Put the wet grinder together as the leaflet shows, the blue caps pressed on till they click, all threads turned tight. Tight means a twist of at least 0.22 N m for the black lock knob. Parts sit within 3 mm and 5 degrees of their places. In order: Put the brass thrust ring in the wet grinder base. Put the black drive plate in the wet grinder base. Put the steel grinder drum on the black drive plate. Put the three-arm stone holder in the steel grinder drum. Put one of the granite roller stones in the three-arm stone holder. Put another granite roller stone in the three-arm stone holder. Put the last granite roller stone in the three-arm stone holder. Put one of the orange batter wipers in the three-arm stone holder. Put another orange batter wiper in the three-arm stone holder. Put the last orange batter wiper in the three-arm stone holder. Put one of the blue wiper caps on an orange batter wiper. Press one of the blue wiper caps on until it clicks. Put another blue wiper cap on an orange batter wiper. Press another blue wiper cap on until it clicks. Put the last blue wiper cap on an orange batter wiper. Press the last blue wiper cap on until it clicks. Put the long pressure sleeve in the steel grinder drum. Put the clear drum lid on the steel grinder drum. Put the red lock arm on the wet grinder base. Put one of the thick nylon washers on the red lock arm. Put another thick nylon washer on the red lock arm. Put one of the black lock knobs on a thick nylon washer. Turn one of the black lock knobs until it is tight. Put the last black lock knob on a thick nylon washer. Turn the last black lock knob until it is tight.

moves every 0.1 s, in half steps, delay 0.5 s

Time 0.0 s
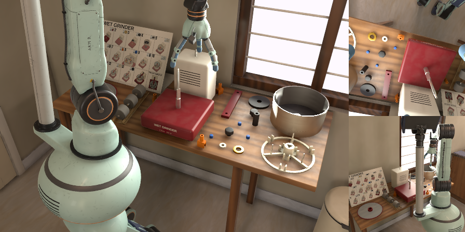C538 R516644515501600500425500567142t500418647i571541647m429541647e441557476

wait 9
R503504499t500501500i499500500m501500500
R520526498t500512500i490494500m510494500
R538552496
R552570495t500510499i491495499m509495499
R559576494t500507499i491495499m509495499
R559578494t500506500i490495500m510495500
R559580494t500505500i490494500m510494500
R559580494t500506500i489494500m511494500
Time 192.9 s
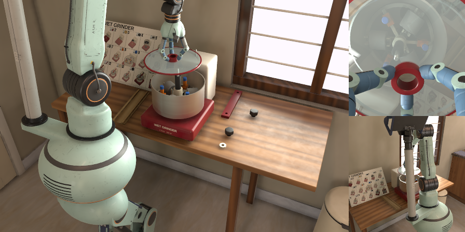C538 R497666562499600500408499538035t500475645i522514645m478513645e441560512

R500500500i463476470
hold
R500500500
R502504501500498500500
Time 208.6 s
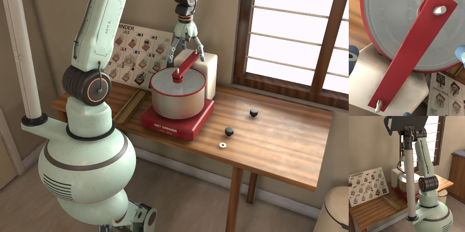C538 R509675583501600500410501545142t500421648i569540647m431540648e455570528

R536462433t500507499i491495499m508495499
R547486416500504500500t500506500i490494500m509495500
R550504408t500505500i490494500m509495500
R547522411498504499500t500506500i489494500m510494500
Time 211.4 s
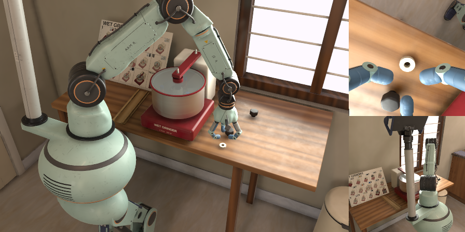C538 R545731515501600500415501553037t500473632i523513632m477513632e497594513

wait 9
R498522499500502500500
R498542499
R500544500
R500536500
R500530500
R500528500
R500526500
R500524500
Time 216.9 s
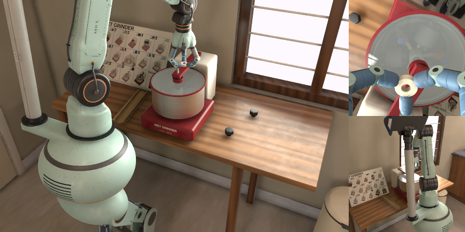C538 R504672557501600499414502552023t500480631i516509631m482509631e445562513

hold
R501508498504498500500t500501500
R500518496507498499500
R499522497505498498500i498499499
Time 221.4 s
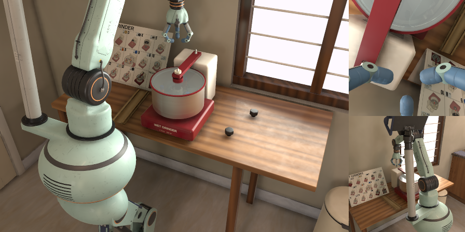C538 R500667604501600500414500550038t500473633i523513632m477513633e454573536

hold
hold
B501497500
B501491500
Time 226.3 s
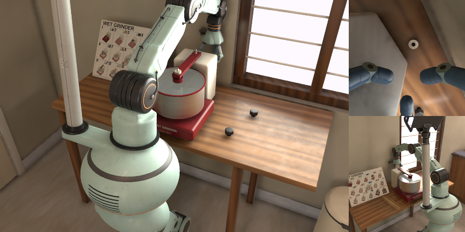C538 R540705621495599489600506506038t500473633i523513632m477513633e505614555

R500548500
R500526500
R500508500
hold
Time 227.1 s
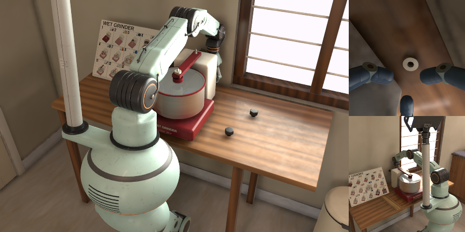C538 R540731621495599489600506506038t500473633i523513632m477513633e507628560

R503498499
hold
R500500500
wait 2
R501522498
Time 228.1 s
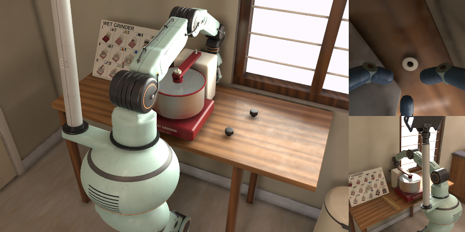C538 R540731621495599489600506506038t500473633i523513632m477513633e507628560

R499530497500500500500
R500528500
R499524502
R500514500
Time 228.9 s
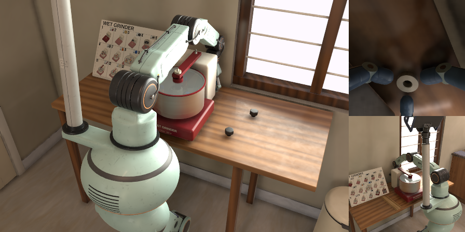C538 R540745620495599490600506506037t500473633i523513632m477513633e508636561

Ri492495502
Rt500503500i496498502m505497500
Rt500498498i501500500m502499498
Rt500500497i497499498m505497496
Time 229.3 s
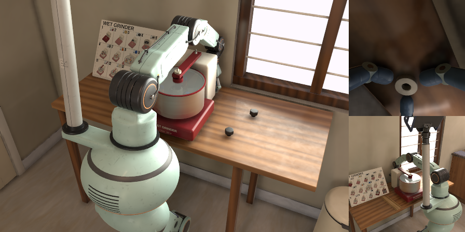C538 R540745621495599490600505506037t500473633i522513630m477513633e508637561

Rt500502497i496498498m506497495
Ri497498499
Rm505498497
hold
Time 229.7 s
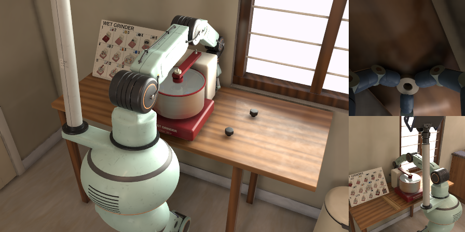C538 R540745621495599491600505506023t500481634i517510632m483510634e508637561

hold
R498494499
R498480499
R500458500
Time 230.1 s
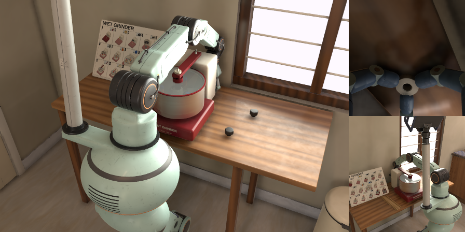C538 R540746621495599490600505506022t500481632i517510630m484509632e508637561

R501442498i496499499m504497498
R500432500
R500428500i496498498
R500426500t500501500i498499499m502499499
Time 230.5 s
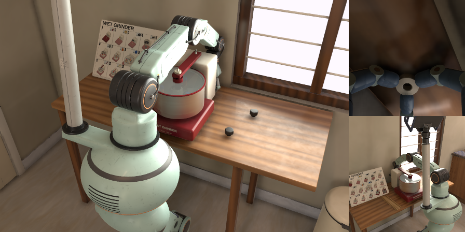C538 R540745620495599490600506506022t500481631i518509631m484509632e508637561

R500426500
R500426500
R500428500
R500424500
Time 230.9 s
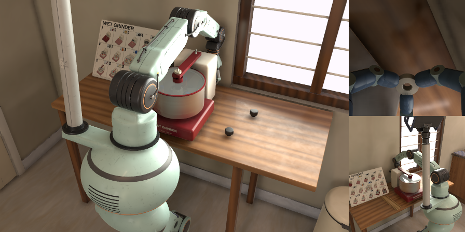C538 R540732620495599490600506506022t500481631i517509631m484509632e507628560

R500420500
R500410500
R496402498
R486402488
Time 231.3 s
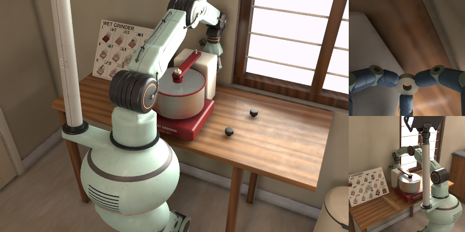C538 R540715621495599490600505506023t500480632i517509631m483509632e506618557

R474408474m503498498
R455424456500498500500i497498498
R441442444
R436458439500498500500m504498498
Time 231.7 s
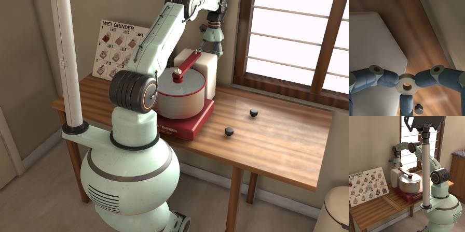C538 R540697621495599490600505506023t500480632i517509631m483509632e504610554

R439474443500496500500t500502499i496498498
R456500459
R476520479
R491520494
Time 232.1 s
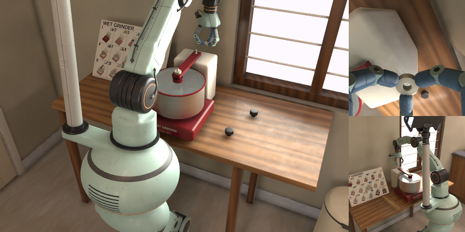C538 R532678614496599490600505507023t500480632i517509631m483509632e499595546

hold
hold
hold
R501508498504500502500
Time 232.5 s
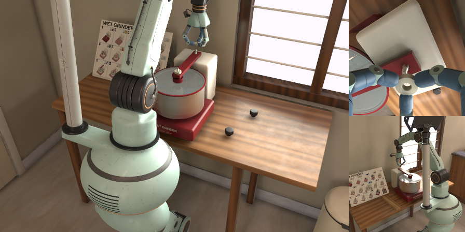C538 R521675603496600491600505509023t500480632i517509631m484508632e491580535

R502516496508500501500
R502520496508500501500
R501522498
R500524500
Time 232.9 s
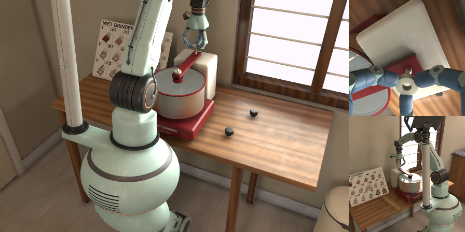C538 R520676603496599490599505509023t500480632i517509631m484508632e490580535

R499524502
R500514500
hold
hold
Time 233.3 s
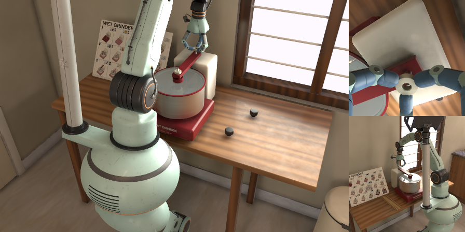C538 R521680602495600495599505509023t500480632i517509631m484508632e491579534

hold
R500500500t500501500i498499499m502499500
Rt500501500i499500500m501500500
Rt500498500i502501500m498501500
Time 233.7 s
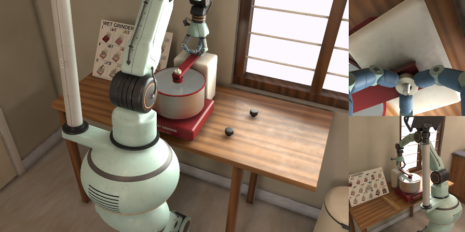C538 R521684602495600495599506509022t500480632i517509631m484508632e491580535

Rt500496500i504502500m496502500
Rt500495500i504502500m496502500
Ri503502500m497502500
hold
hold
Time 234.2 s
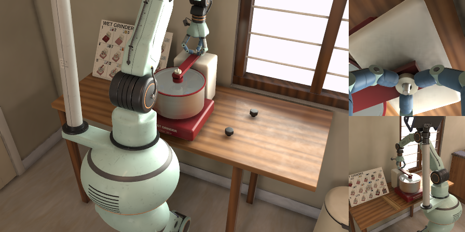C538 R521684602495600495599506509023t500480633i518509631m484508633e491580535

hold
hold
hold
hold
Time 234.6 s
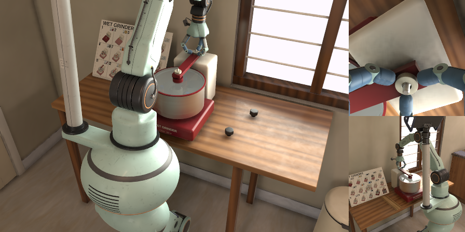C538 R521684602495600495599506509032t500475633i522511631m480511632e491580535

R500482500
R500464500
R498466499507500494500i500500501m498501500
R498478499511500489500i500501501m498502500
R498488499507500492500i500501501
R500496500i500501501
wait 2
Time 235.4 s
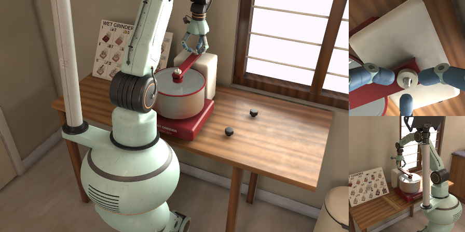C538 R521680602495600495599506509033t500474633i522511631m479511632e491579534

hold
Rt500493506i506504506m494503506
Rt500479513i521512514m480512514
Rt500461515i533519515m467519515
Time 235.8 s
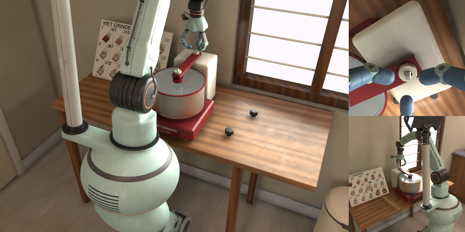C538 R520677602500600500600500509035t500474633i522512632m477513632e488576530

Rt500454507i537522508m463522508
Rt500466501i527516502m473516502
Rt500482498i517510498m483510498
hold
hold
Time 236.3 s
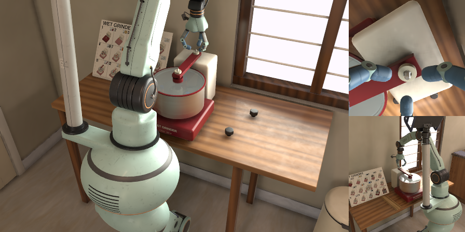C538 R521677602500600500600500509052t500466639i529517639m470517639e488576530

R519480490500490500500t500505500i496498499m504498499
R541464478500476500500t500513500i491494500m510494500
R564474464500460500500i491495500
R583494454500450500500t500509499i491495499m509495499
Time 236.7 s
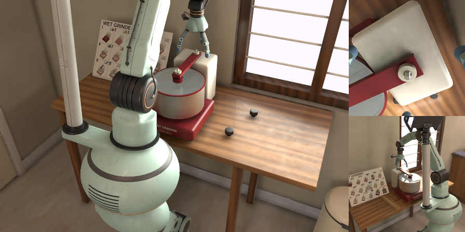C538 R521677602500600500600500509141t500420647i568539648m432539648e488576530

R591510451500444500500t500506499i491495499m509495499
R591522453498442499500t500505500i491495500m509495500
R586534453499440497500t500506500i490494500m510494500
R583542456501442498500t500507500i489494500m511494500
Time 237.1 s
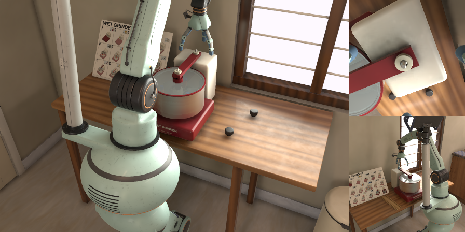C538 R525673600500600500598500518135t500424647i565538647m435538647e489575528

R577550458500442500500t500508500i490494500m510494500
R575556459498444499500t500508500i490494500m510494500
R573562458499444497500t500508500i490494500m510494500
R572564460501444498500t500508500i490494500m510494500
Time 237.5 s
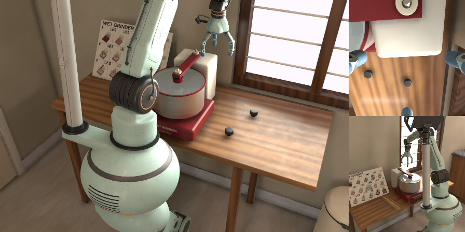C538 R544674590500600500583500555110t500435647i554531646m447531646e496576525

R570566461500446500500t500508500i490494500m510494500
R566570464500448500500t500511500i494497500m505497500
R558576470501456498500t500512500i495497500m504497500
R545584473499464497500t500512500i496498500m504498500
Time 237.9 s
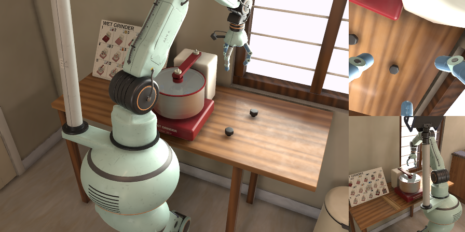C538 R561685580500600500552500586085t500444647i542524647m459524647e506581526

R534590481499472497500t500503499i495497499m505497499
R522588489501482498500t500513496i481489493m519489493
R511572494501492498500t500504499i496498499m504498499
R503552497t500514497i487492495m513492495
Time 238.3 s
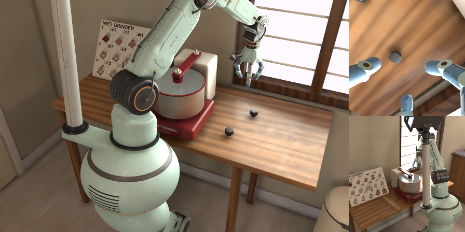C538 R577700571499600500513500599061t500455647i531518647m470518647e518590527

R500526500t500498502i510505503m491505503
Ri509505503m491505503
R498500499500498500500
hold
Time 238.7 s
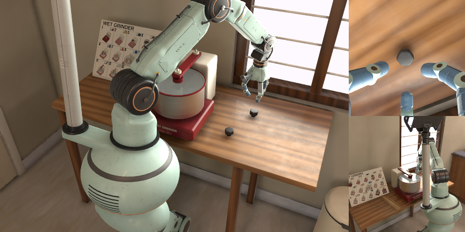C538 R585719567500600500491500600042t500466645i523513645m477513645e527602529

hold
hold
hold
hold
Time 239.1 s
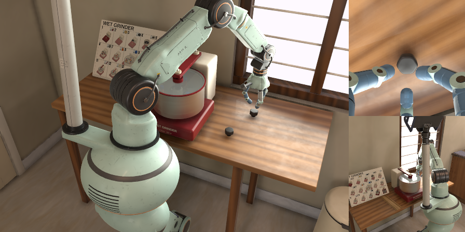C538 R585726566501600500490500600037t500471646i522512645m478512645e529606530

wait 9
R502522501
R503542503
R501544503
R502534501
R500530500
R500528500
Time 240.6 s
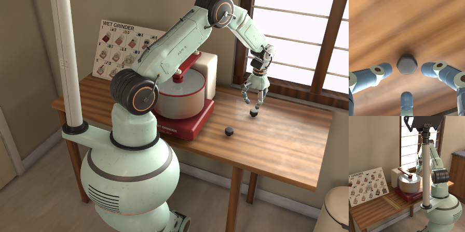C538 R585726566501600500489500599045t500469646i526515647m473515647e529606530

R500518500
hold
hold
Rt500510500i496498500m504498500
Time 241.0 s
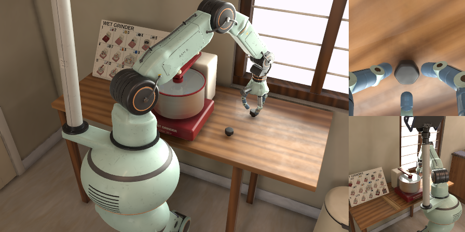C538 R585735567501600499489501599045t500469646i526515647m473515647e532612532

hold
Rt500505500i496498500m504498500
Rt500503500i496498500m504498500
Ri496497500m504498500
Rt500502499i497498499m503499499
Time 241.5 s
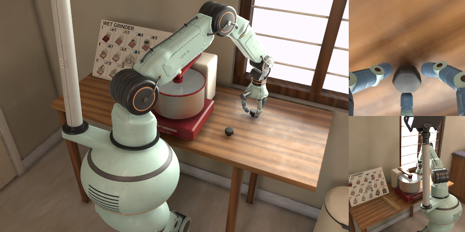C538 R585739567501600500489500599045t500469646i526515647m473515647e533614533

Rt500506497i491495496m509495496
Rt500511495i485492493m514492493
Rt500512495i483491492m516491492
hold
